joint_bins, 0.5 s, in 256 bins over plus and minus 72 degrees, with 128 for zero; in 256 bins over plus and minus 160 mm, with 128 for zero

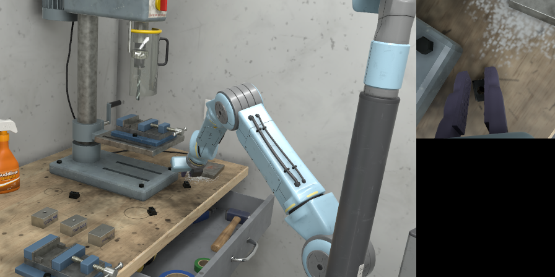R joints -2 50 -22 86 45 9 149, 752 -167 44, 61 -26 -75, -39 -92 1, 17. Torso joints 534. Base. Camera -382 774 642, 71 -63 -30, -64 -76 9

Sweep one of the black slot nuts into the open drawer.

143 128 151 130 126 119 116 59 128 128 128 128
